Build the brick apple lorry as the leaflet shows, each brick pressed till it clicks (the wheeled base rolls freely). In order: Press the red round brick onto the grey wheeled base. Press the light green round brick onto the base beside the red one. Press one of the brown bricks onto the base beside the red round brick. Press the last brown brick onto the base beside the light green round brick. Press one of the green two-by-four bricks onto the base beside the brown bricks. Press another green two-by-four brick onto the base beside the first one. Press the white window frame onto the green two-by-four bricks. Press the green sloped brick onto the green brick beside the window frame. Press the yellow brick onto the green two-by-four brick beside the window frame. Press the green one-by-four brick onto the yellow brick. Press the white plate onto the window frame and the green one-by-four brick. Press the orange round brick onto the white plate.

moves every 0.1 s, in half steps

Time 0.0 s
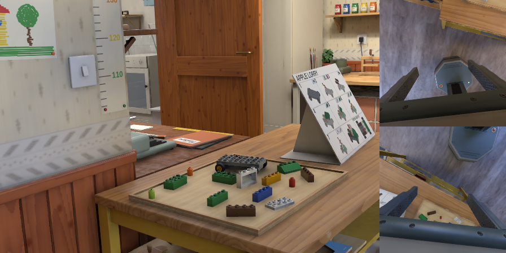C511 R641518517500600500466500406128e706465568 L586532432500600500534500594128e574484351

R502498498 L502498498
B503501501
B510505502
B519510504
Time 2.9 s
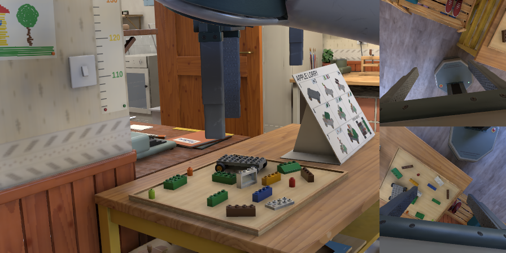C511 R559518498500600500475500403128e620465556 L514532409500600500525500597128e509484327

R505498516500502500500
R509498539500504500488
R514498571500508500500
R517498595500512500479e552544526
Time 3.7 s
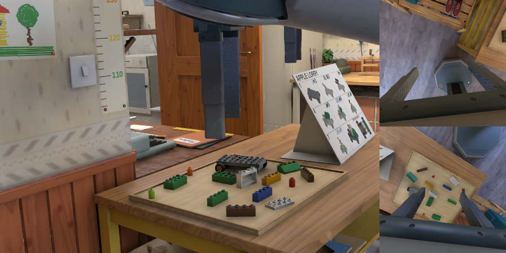C511 R563520524500600499465499406089e634478563 L514532409500600500525500597128e509484327

R514582575502516500500e542564519
R510604547502516500487e535560515
R506618522502514500500e525554512
R502622506502514500486e515546509
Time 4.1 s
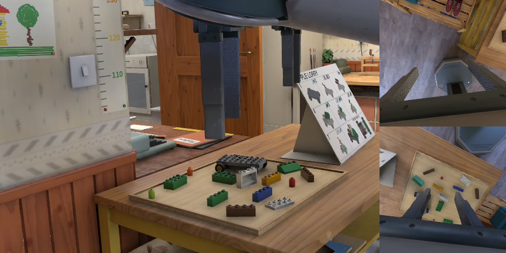C511 R565537535500600499457499410063e641489566 L513532409500600500525500597128e509484327

R502624500502514502500e513544507
R502626498502514502487e508538505
R502626498500514502500
R502624496500514500500
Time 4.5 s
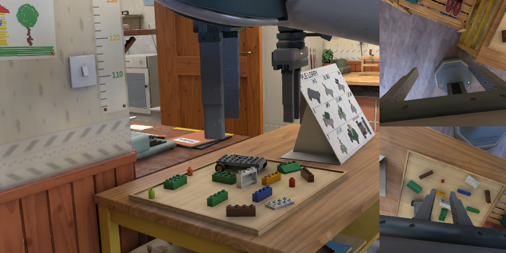C511 R565559536500600500449500414036e643496568 L513532409500600500525500597128e509484327

R502620496500514500500
R502612496500514502500
R502594498500512502500
R502574498500508502497
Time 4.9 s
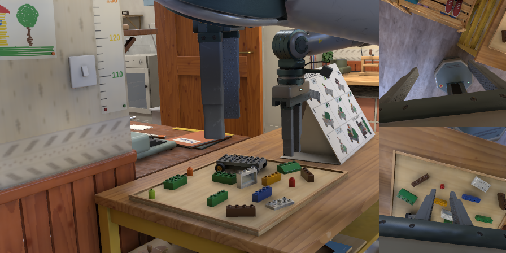C511 R565580535501600500442500419036e643502568 L513532409500600500525500597128e509484327

R502548498
R500528498
hold
hold
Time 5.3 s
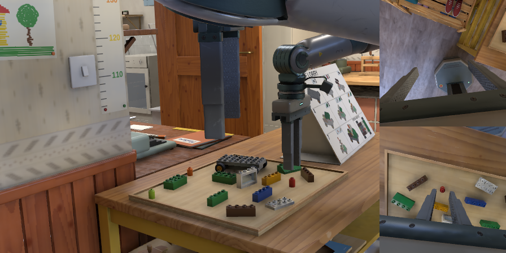C511 R565587536500600500441500420033e642503568 L513532409500600500525500597128e509484327

R502498498
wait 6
R502496496
hold
R502494496
R502496496
hold
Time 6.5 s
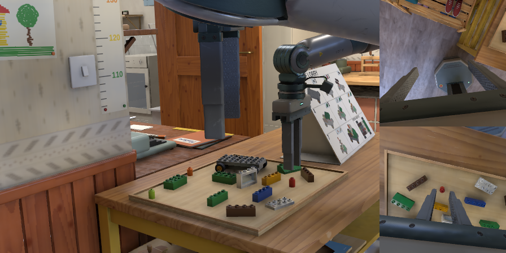C511 R565586535500600500441500419033e642503568 L513532409500600500525500597128e509484327

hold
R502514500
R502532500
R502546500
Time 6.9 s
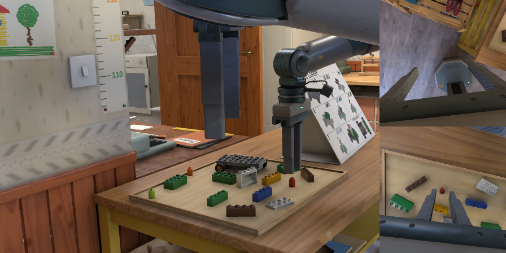C511 R565590535500600500441500419033e642504568 L513532409500600500525500597128e509484327

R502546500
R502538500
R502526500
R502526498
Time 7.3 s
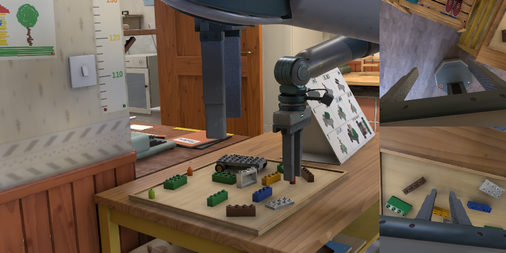C511 R565594535500600501441501420033e640505568 L514532409500600500525500597128e509484327

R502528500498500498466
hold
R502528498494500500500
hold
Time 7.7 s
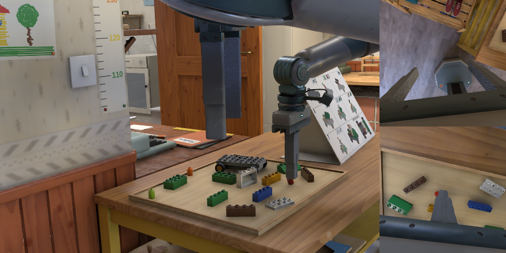C511 R564593536500600503441502420000e639504568 L514532409500600500525500597128e509484327

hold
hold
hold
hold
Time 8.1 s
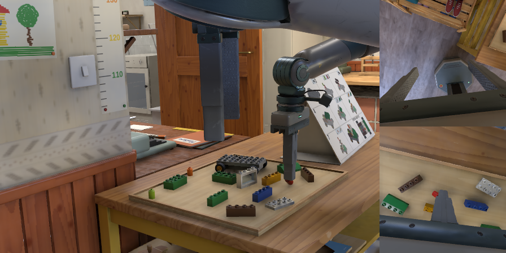C511 R563594534498600501441500419000e639505568 L513532408500600500524500597128e509484327

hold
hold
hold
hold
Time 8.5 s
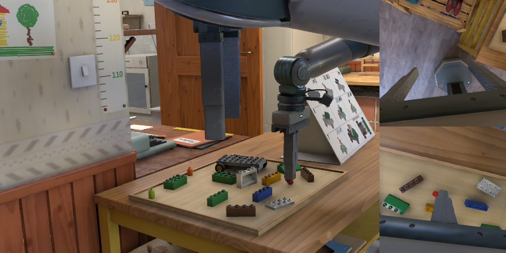C511 R563593534497600501441499419000e640505568 L513532408500600500525500597128e509484327

hold
R515514507
R515502507498502494534
R512500505
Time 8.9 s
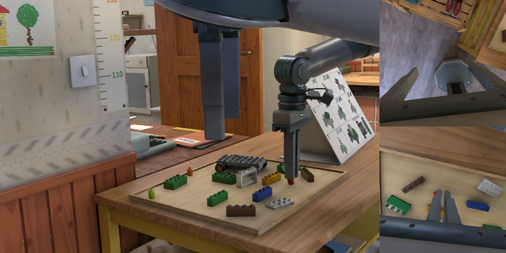C511 R565593535499600501441500420024e641505568 L513532409500600500525500597128e509484327

hold
hold
hold
hold
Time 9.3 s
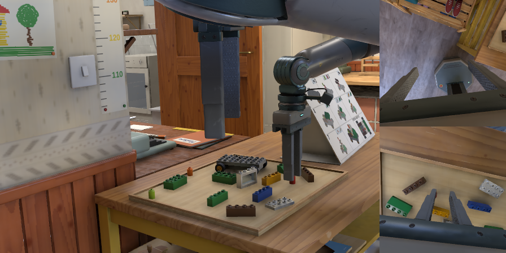C511 R565593536500600500441500420034e641505568 L513532409500600500525500597128e509484327

hold
hold
R502486498
R502474498
R500462498
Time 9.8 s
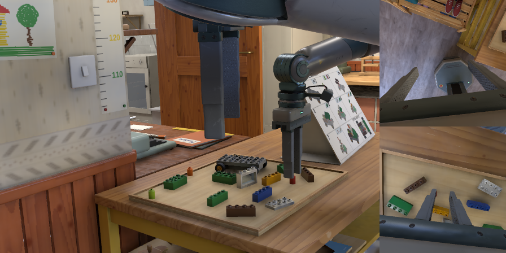C511 R565591536500600500440500420034e641505568 L513532409500600500525500597128e509484327

R502460498
R500470498
hold
hold
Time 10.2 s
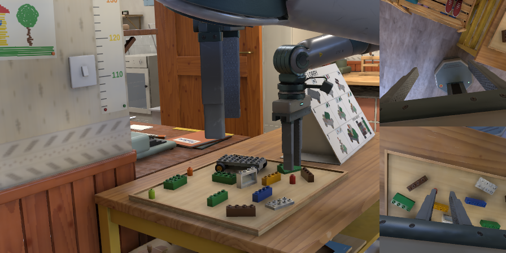C511 R565587536500600500440500420034e642504568 L513532409500600500525500597128e509484327

R502498498
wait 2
R504490506
R507484517
R510488527
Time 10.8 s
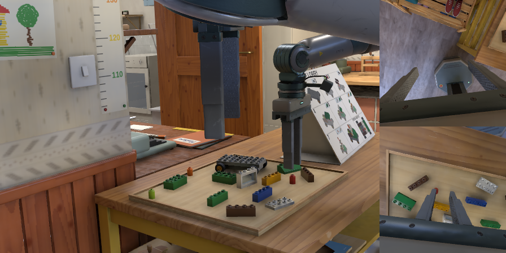C511 R565586537500600500441500420034e643504568 L513532409500600500525500597128e509484327

R512498531
R508506523
R505508512
R502506502
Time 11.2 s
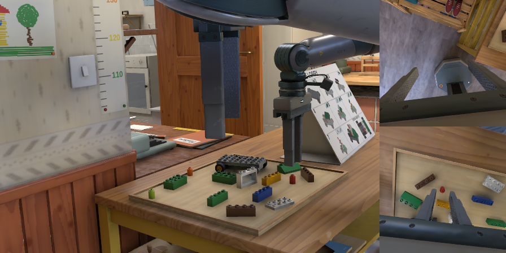C511 R567586541500600500440500420034e647505568 L514532409500600500525500597128e509484327

hold
hold
hold
R502514498
R500530498
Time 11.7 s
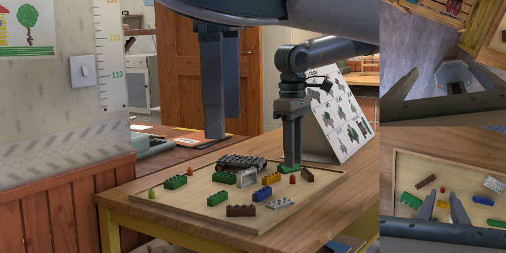C511 R567587541500600500440500420034e647506568 L513532409500600500525500597128e509484327

R500544498
R500544500
R502538498
R502526498
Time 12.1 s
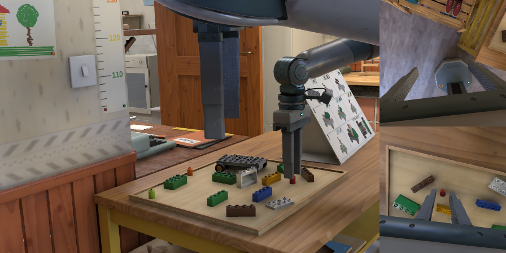C511 R567595542500600500440500420034e645507568 L513532409500600500525500597128e509484327

R502514498
R502506498
R502502498
hold
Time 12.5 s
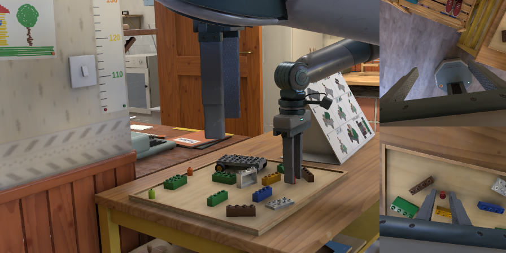C511 R567597542500600500440500420034e644507568 L513532409500600500525500597128e509484327

hold
R500498498500500500466
hold
hold
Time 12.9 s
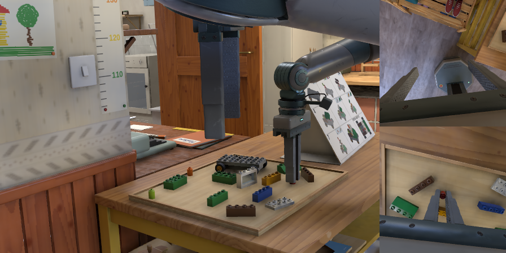C511 R567597542500600500440500420014e644507568 L513532409500600500525500597128e509484327

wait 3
R502478500500502500500
R498456502500506500500
R489430515500512500500
R478418532500518500500e494478498
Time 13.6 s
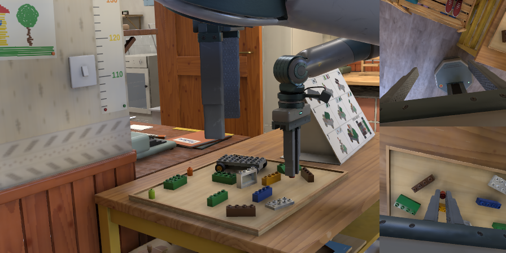C511 R566592543500600500438500421014e645507568 L513532409500600500525500597128e509484327

R460424557500522500500
R446442578502524500500
R435468593502526500500
R431486600502526500500
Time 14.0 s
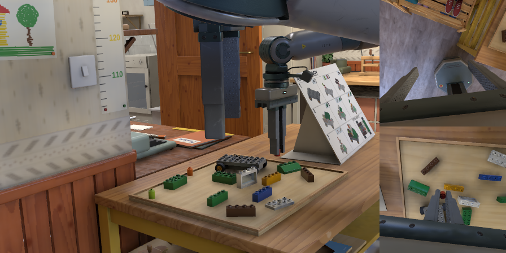C511 R557581555500600499428500431014e641502568 L513532409500600500525500597128e509484327

R433502597502524500500
R439510589502522502500e435488495
R451522570502518502500e443492494
R466530551502514502500e451494494
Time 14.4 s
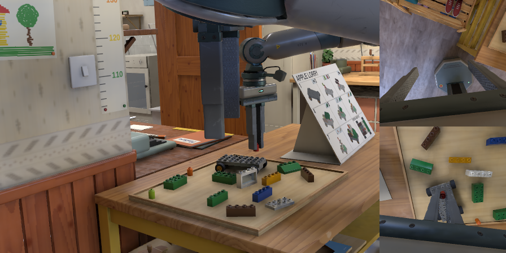C511 R546582571501600499419500442014e630500567 L513532409500600500525500597128e509484327

R482528527e470504496
R493520513502504502500e480502498
Re490502499
hold
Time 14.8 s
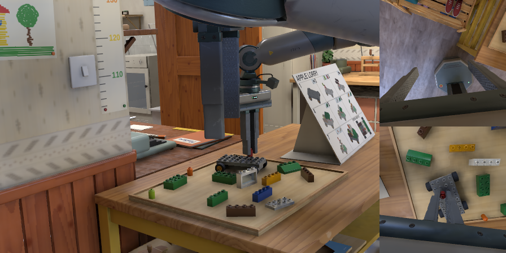C511 R544587575500600499417500445014e627500567 L513532409500600500525500597128e509484327

hold
R502498498
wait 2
R502500498
R502504498
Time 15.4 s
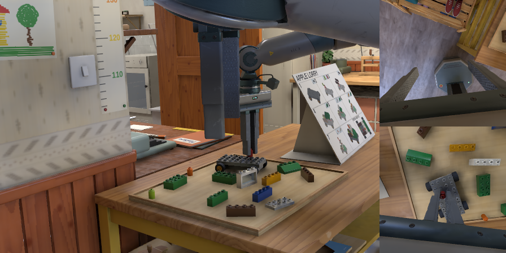C511 R544587575500600500417500445014e627501567 L513532409500600500525500597128e509484327

hold
R500502498
R500500498
hold
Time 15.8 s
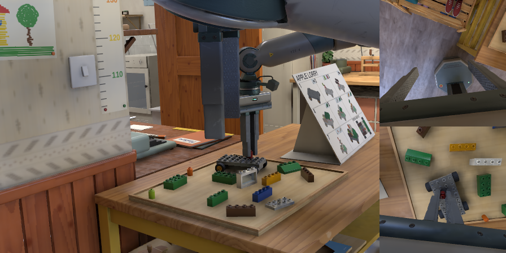C511 R544588575500600499417500445014e627501567 L513532409500600500525500597128e509484327

hold
hold
R504500498
R504504496
R504506498
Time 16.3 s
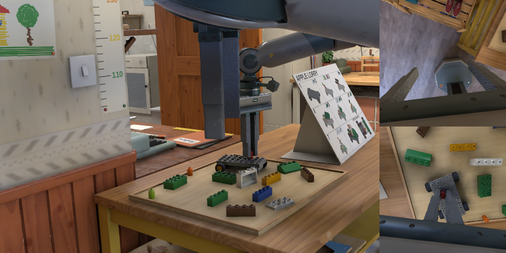C511 R544589575500600500417500445014e627501567 L513532409500600500525500597128e509484327

R502508498
R500510498
R500510498
R502510498
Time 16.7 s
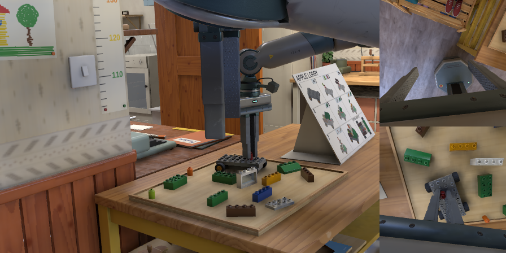C511 R544589575500600500417500445014e626501567 L514532409500600500525500597128e509484327

hold
hold
hold
R504504498
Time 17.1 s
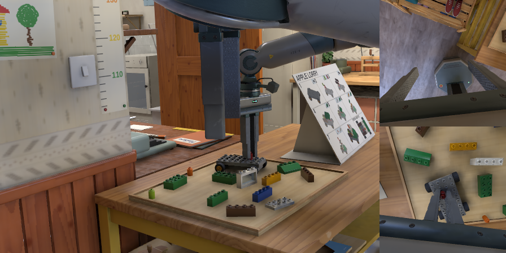C511 R544589575500600500417500445014e626501567 L514532409500600500525500597128e509484327

R504500498
hold
R502498498500500500516
hold
